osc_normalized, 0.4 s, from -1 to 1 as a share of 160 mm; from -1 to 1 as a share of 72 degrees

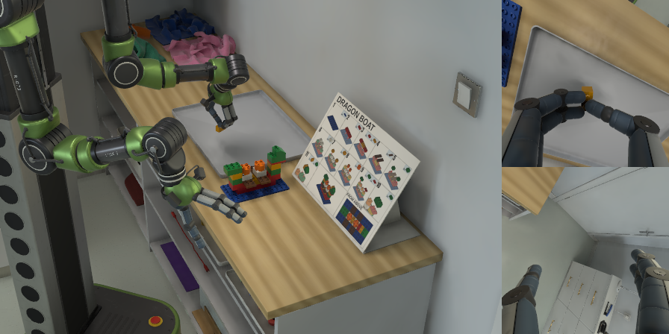R 560 -268 1074, 75 -7 -66, 66 -5 75, 126, tips 0 -75 146, 12 74 147, -12 74 147. L 274 465 869, 0 0 -100, -91 42 0, 0, tips 0 9 129, 12 -8 131, -12 -8 131. Base. Camera 1057 -1452 2106, -28 78 -56, 94 33 0

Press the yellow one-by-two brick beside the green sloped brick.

[0.000, 0.000, 0.000, 0.000, 0.000, 0.000, -1.00, 0.000, 0.000, 0.000, 0.000, 0.000, 0.000, 0.000, 0.000, 0.000, 0.333, -0.188, 0.127, -0.003, -0.004, -0.482, 1.00, 0.000, 0.000, 0.000, 0.000, 0.000, 0.000, 0.000, 0.000, 0.000, 0.000, 0.000, 0.000]
